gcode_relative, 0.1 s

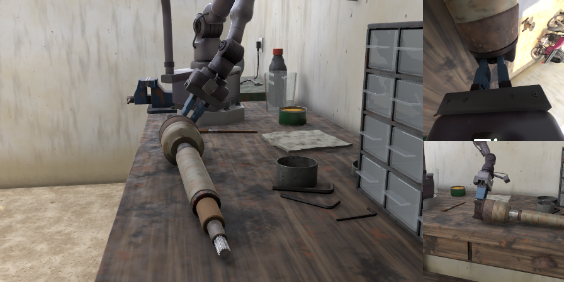R 139 -401 978, -51 -25 -82, -66 -50 56, 17. Camera 626 -1290 1169, -42 87 -25, 90 43 -2

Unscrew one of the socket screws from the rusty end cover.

G91 G1 X-1.6 Y-1.3 Z1.1 A5.3 B-7.8 C-1.5 S16.8
